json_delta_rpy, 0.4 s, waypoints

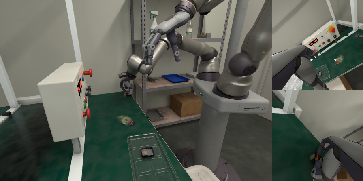R 599 70 15, -5 -4 -100, 61 -80 0, 4, tips 17 31 113, 25 70 114, 6 32 82, -11 29 72. L 396 396 282, 0 0 -100, -89 -45 0, 106, tips 17 12 136, 28 -115 137, 6 -116 138, -18 -116 134. Camera 425 892 348, 13 -93 -35, -99 -13 -3

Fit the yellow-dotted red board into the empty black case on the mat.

{"right": {"position": {"x": -10.5, "y": -8.9, "z": -8.8}, "rotation": {"roll": 0.0, "pitch": 0.0, "yaw": -0.5}, "grip": 0.01, "thumb": {"thumb_x": 0.3, "thumb_y": 1.0, "thumb_z": -1.0}, "index": {"index_x": 0.0, "index_y": -3.1, "index_z": -1.6}, "middle": {"middle_x": 0.0, "middle_y": 0.0, "middle_z": -0.2}, "ring": {"ring_x": 0.2, "ring_y": 0.0, "ring_z": -0.1}}, "left": {"position": {"x": 0.1, "y": -0.2, "z": 0.0}}}
